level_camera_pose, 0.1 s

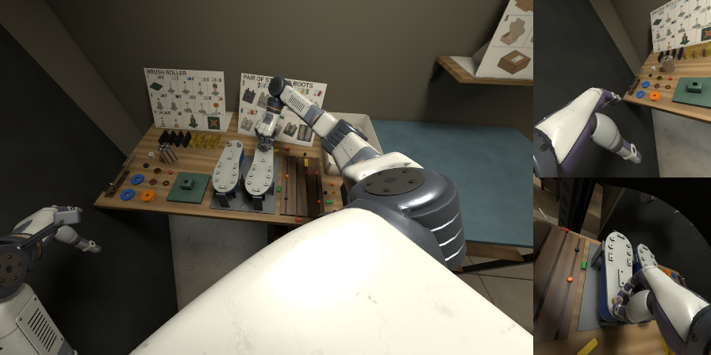R 11 541 560, 0 100 0, -52 0 -85, 4, tips 15 33 124, 16 58 125, 6 44 72, -10 40 64, -21 39 57. L -436 419 146, -4 98 20, 69 18 -70, 96, tips 15 12 123, 21 -106 124, 4 -106 125, -13 -107 122, -28 -104 102. Base. Head -40 54. Camera 672, 0 81 58, 100 0 0
R503635390500600500448500415004t500500500i500500500m500500500r500500500l500500500 L391605287496598520569518430096t500500500i500500500m500500500r500500500l500500500 B500500500 E500500

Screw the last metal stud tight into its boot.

R503635390500600500448500415000t501513496i502488496m500500497r500500497l501500498
